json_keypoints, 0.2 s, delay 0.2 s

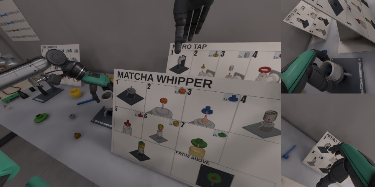R 513 45 1131, 0 0 -100, 100 0 0, 96, tips 15 -12 123, 21 106 124, 4 106 125, -13 107 122, -28 104 102. L 424 321 920, -1 0 -100, -56 83 1, 67, tips 15 -5 125, 24 -87 125, 7 -88 125, -10 -41 63, -21 -40 57. Base. Head 22 27. Camera 192 34 1203, 69 33 -64, 36 -93 -9
{"right": {"points": [513.0, 44.8, 1251.1, 454.8, 44.7, 1131.2, 570.8, 44.8, 1130.9], "thumb": [14.9, -11.9, 123.1], "index": [21.1, 105.6, 124.2], "middle": [3.9, 106.2, 125.3], "ring": [-12.6, 106.7, 121.6], "little": [-28.2, 104.3, 102.2]}, "left": {"points": [425.0, 320.2, 1039.9, 399.7, 356.8, 920.2, 448.5, 284.5, 919.6], "thumb": [15.4, -5.2, 124.5], "index": [23.7, -87.4, 125.3], "middle": [6.6, -87.6, 125.1], "ring": [-10.2, -41.1, 63.3], "little": [-21.5, -39.5, 57.4]}, "base": [0.0, 0.0, 0.000], "head": [0.383, 0.470]}

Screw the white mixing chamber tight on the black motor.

{"right": {"points": [512.9, 44.7, 1251.0, 454.9, 44.7, 1131.0, 570.9, 44.7, 1130.9]}, "left": {"points": [424.2, 319.7, 1041.5, 384.4, 327.1, 921.3, 465.1, 313.1, 921.6], "thumb": [15.4, -8.8, 124.5], "index": [23.7, -85.4, 125.3], "middle": [6.7, -85.5, 125.1], "ring": [-10.1, -40.0, 65.9], "little": [-21.4, -39.5, 59.3]}}
